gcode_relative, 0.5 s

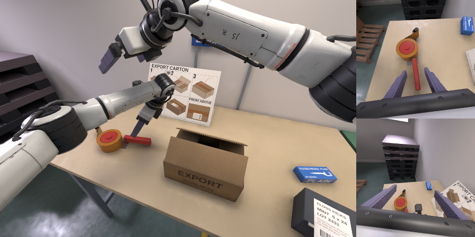R 605 209 1236, 47 71 -53, 83 -56 0, 128. L 607 218 950, 6 52 -85, 99 -11 0, 60. Base. Head 4 38. Camera 156 6 1371, 79 5 -61, 7 -100 0

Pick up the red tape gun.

T2 G91 G1 X4.2 Y32.3 Z-66.2 A0.6 B-0.3 C0.1 S60.0
